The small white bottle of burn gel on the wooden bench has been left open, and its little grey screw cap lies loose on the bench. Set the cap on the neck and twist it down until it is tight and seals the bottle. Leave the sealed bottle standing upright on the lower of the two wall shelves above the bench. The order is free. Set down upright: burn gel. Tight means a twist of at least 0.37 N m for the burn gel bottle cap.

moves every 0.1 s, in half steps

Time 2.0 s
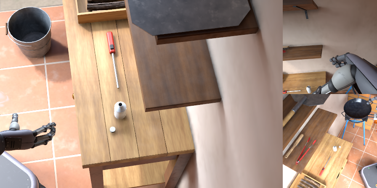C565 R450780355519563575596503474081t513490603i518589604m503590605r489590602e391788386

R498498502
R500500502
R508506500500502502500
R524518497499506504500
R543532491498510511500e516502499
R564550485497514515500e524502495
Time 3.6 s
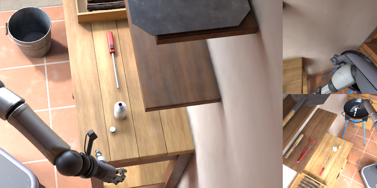C565 R501844347513583554580523445081t513490603i518589604m503590605r489590602e415793381

R616712591498500492500e576540464
R596708611502502489500e576544462
R572702626504508491500e572548461
R548692637505512493500e569552458
R522676642505516497500
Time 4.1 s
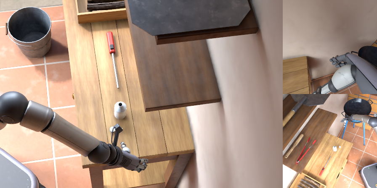C565 R518885370518582554579520443081t513490603i518589604m503590605r489590602e430802374

R500652643504518499500
R482624634498520500500
R473594620491522498500e544552467
R469564602486522493500e539548470
R471536587485522489500e533544471
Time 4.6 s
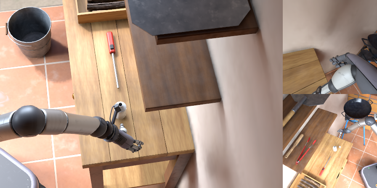C565 R516907394527584548571516432081t513490603i518589604m503590605r489590602e440812368

R473512577485522485500e528540478
R473494569486522482500e525538481
R473478558488522482500e521536482
R473468550493522483500e519534482
R471464540495522485500e517532482
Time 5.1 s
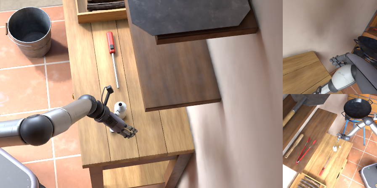C565 R511906406542583536561503421081t513490603i518589604m503590605r489590602e444820364

R472460534497522486500e514530481
R471460526498520490500e513528481
R471462520499518494500e511526482
R474468513500516498500e507520484
R478472511500514498500e507520486
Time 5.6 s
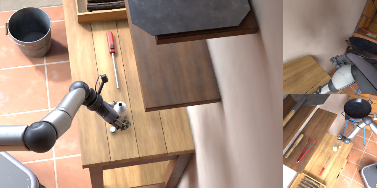C565 R506899410551581529550499413081t513490603i518589604m503590605r489590602e447825360

R483478507500510500500
R489486504
hold
hold
R496496501
hold
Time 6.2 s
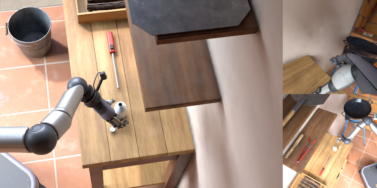C565 R505897411552581527547499412081t513490603i518589604m503590605r489590602e447826359

hold
R498498500
hold
hold
hold
R496496501
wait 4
R484506509501500496500
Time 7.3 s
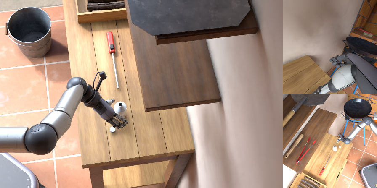C565 R504896411552581527547499412081t513490603i518589604m503590605r489590602e447826359

R467516519505500493500
R451528530506500489500
R442536536507500486500
R447546539507500486500
R457552539508500488500
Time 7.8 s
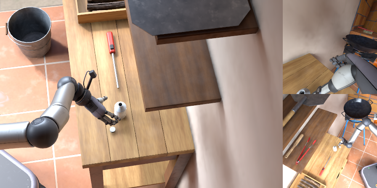C565 R496902416557576530547499412081t513490603i518589604m503590605r489590602e448826365

R471558537506500491500
R482558532505500493500
R491552526505500495500
R496542521
R499528515
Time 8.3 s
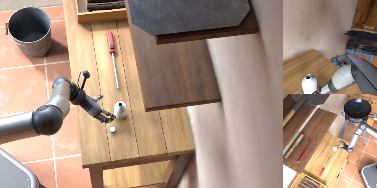C565 R493912423561572532547500412081t513490603i518589604m503590605r489590602e450831377

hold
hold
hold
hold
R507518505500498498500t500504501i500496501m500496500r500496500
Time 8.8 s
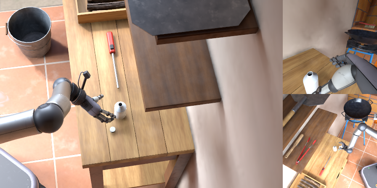C565 R493914424561572533547500412081t513490603i518589604m503590605r489590602e450832378

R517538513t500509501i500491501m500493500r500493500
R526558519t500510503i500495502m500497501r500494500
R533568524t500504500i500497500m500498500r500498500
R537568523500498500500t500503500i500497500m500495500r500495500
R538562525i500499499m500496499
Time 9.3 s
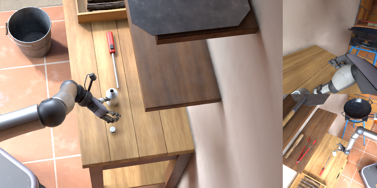C565 R500926428561572533548500412069t513499605i517579607m503582605r490582602e451839386

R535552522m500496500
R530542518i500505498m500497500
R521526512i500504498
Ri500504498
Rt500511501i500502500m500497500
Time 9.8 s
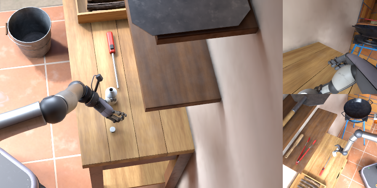C565 R505933431561572534548500412066t513500605i517579607m503579605r490579602e451846391

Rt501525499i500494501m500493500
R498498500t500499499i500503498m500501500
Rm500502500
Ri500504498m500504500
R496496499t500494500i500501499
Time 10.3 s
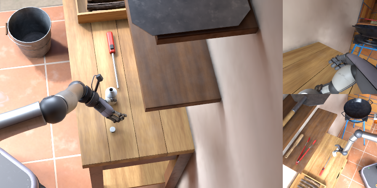C565 R505933431561572534548500412065t513502604i517581605m503578605r490579602e451847391

R486482493t500497500i500498500
R474464485
R460444475
R450430473t500496500i500503500m500504500r500503500
R442428483500496500500t500493500i500506500m500507500r500507500e498450451
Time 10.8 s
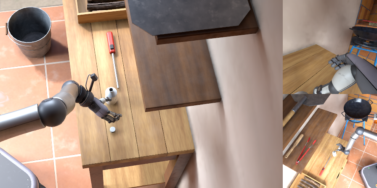C565 R499925427561572534548500413069t513498604i517581605m503580605r490581602e451840386

R436436505498492500500
R438456535498486500500i500503500
R443476560500482500500
R453492569500482500500
R463500560500486500500
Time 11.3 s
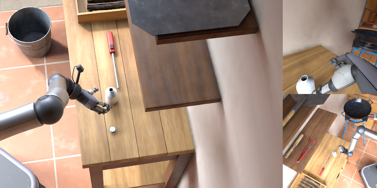C565 R488918435557572539557500418079t513493604i517585605m503585605r490586602e450834386

R476500542500490500500
hold
hold
hold
hold
R505514507t500504500i500499500m500497500r500497500
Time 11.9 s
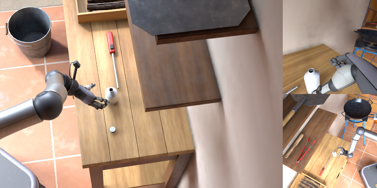C565 R486918439556572541559500420079t513493604i517585605m503585605r490586602e449835390

R513530514t500505500i500497500m500495500r500495500
R523546522t500505500
R529554525t500504500i500496500m500496500r500495500
R532554526t500502500i500496500r500497500
R532550526t500507501m500498500
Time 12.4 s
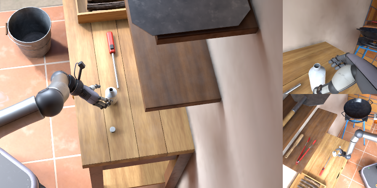C565 R490927443556572541559500420068t513500605i517580606m503579605r490580602e448841395

R529542523t500501500m500499500
R524534520t500506500i500499500m500498500
R517522513t500497500i501500500m500500499
Rt500497500m500501500
Rm500501500
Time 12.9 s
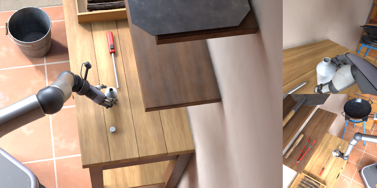C565 R495933446556572541559500420064t513501605i518578606m503578605r490579602e448848400

hold
hold
Rt500502499i499497499m500496500r500496500
Rm500495500r500495500
Rt500503500i500496500m500495500r500495500
Rt500505500i500494500m500495500r500495500
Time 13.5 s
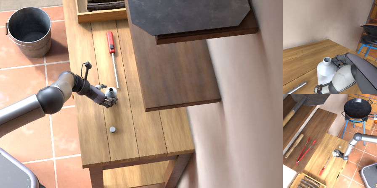C565 R495934447556572541559500420059t513502604i518575605m503574605r490574602e448848400

Rt500506500i500494500m500495500r500495500
Ri500495500m500495500r500495500
Rt500505500i500501500m500495500r500495500
Rt500505500m500495500r500495500
Rt500505500m500495500r500495500
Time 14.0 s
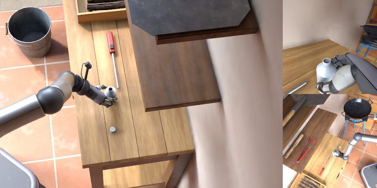C565 R495934447556572541559500420047t513510604i518572605m504567605r490567602e448848400

Rt500505500m500495500r500495500
Rt500499500i500499500m499500500r500497500
Rt500506499i500495500m500499499
Rt501513498i500492500m500497499
Rt501518497i500490499m500495499
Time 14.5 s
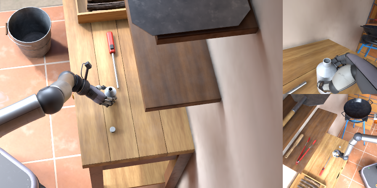C565 R495934447556572541559500420041t513513604i518568605m503566605r490564602e448848400

Rm500494499r500497499
Rt500516497i500491499m500491498
hold
hold
R491482494500498500500m501492499r500498500
R481466487500494500500
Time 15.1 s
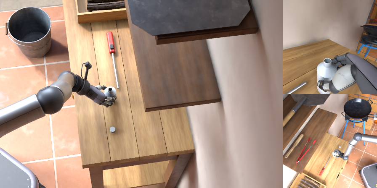C565 R495933446556572541560500420039t513514604i518567605m503565605r490562602e448847400

R464460475500484500500
R448468464500478500500t500514498i499494500m500493499
R440486457500476500500t500516497i499493499r500498500
R443504460500478500500t500517497i499492499m500492498
R457520470500484500500
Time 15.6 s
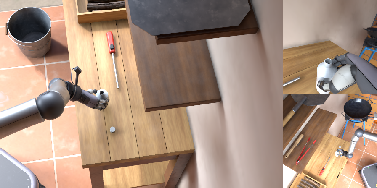C565 R486929440550572548569500428040t513514604i518567605m503565606r489562602e449840392

R472528481m501492498
R486528491
R493522495
R496512499
hold
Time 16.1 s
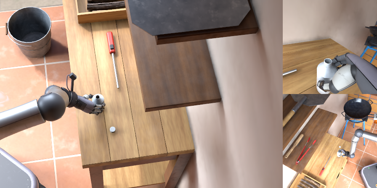C565 R483933438548572550572500431040t513514604i518567605m504565606r489561602e450842392

hold
hold
R498500500
Rt499513498i499494499m500494498
R498498498t500504500i500498500m500498500r500499500
Rt500499500i500501500m500501500r500501500
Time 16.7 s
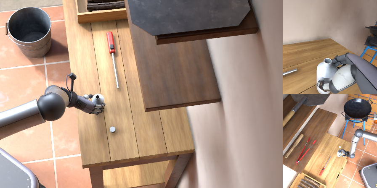C565 R483933438548572550572500431041t513513604i518567605m504566605r489561602e450842392

Rt500498500i500502500m500502500r500503500
Rt500497500i500504500m500504500r500504500
Rt500496500i500504500m500504500r500505500
Rt499490500i500510500m500510500r500513500
Rt499492500i500506500m500508500r500512500
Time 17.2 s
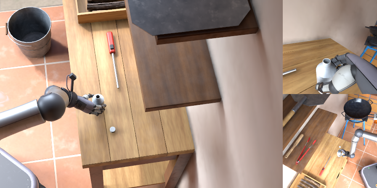C565 R483934438548572550572500431056t513506605i518575605m503573606r489571602e450842392

hold
hold
R496496501t500496500i500503500m500504500r500504500
R488480492t500493500i500507500m500507500r500508500
R480460480
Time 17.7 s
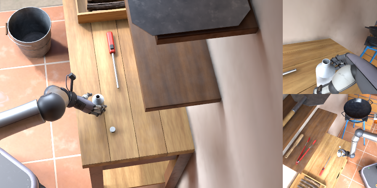C565 R482932437548572550572500431071t512498605i518581605m503581606r489581602e450842391

R471438465496494499500
R468426453492488500500e500442429
R480434453486478501500
R496452458480470504500
R511474465476464505500
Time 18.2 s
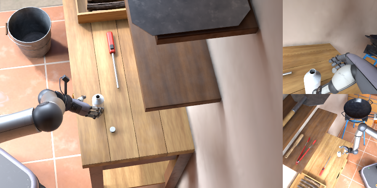C565 R479921429541577550580495441076t512495604i518584605m503583606r489584602e450831379

R519486472472462504500
R524494477472460504500
R526496478472460504500
R531498480472460504500
R531498480472460504500
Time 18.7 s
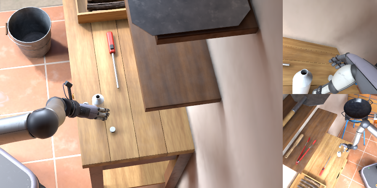C565 R484920424526586543593489466076t512495604i518584605m503583606r489584602e448825371

R529500480472460504500
R529502480472460504500
R527504482472460504500
R527506482474462503500
R525508483474464503500
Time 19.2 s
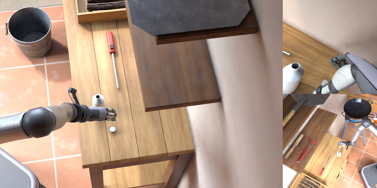C565 R489921420513594532599488495076t512495604i518584605m503583606r489584602e445821370

R524510485476464503500
R522512485476464503500
R522516485476466503500
R522518485476466503500
R520520488478468502500
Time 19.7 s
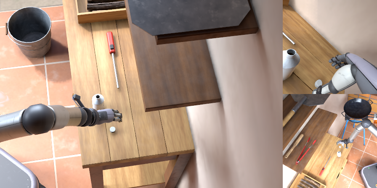C565 R494925416505598518597491521076t512495604i518584605m503583606r489584602e445820373

R518520488478468502500
R516524489478470502500
R516526489480470502500
R515526491480472502500
R513524493484476503500
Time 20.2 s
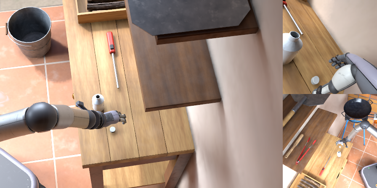C565 R497930414501600505591497541076t512495604i518584605m503583606r489584602e446823375

R509520494486480503500
R505512497
hold
hold
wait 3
Rt500498500i500502500m500501500r500493500
